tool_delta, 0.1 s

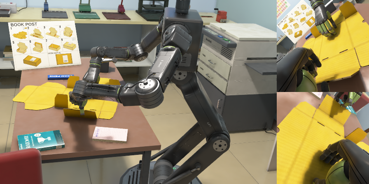R -182 745 1624, 3 100 -1, -23 0 -97, 44, tips 15 17 124, 21 76 126, 4 76 125, -13 78 122, -28 80 110. L -208 704 1352, -8 97 24, 23 25 -94, 22, tips 17 -22 104, 17 -75 107, 6 -43 74, -10 -40 66, -22 -39 59. Base. Camera 762, 3 40 91, 100 -8 0

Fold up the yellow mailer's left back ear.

R502498516503501500510t501501500i500508501m500513503r500500500l500500500 L502515503489501499499t502499500m500500500r500500500l500500500 B500500500
